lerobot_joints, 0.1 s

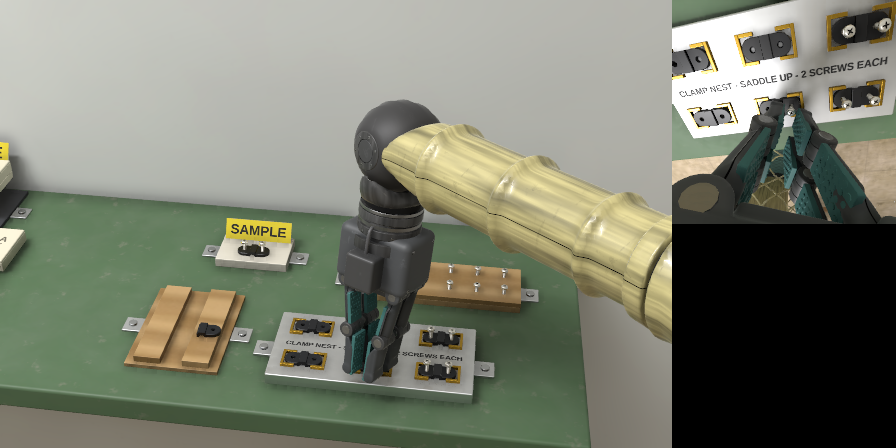R joints 100 31 79 92 -72 -87 -110, 764 -57 846, -17 3 -98, -19 -98 0, 12. Torso joints 496. Camera -5 -358 1533, 77 34 -54, 41 -91 0
{"j1.pos": 100.3, "j2.pos": 30.8, "j3.pos": 78.7, "j4.pos": 91.5, "j5.pos": -71.9, "j6.pos": -87.4, "j7.pos": -110.3, "grip.pos": 11, "t1.pos": 496.3}

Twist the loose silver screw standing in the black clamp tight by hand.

{"j1.pos": 101.3, "j2.pos": 31.4, "j3.pos": 77.4, "j4.pos": 92.1, "j5.pos": -70.4, "j6.pos": -83.7, "j7.pos": -93.3, "grip.pos": 8, "t1.pos": 496.1}
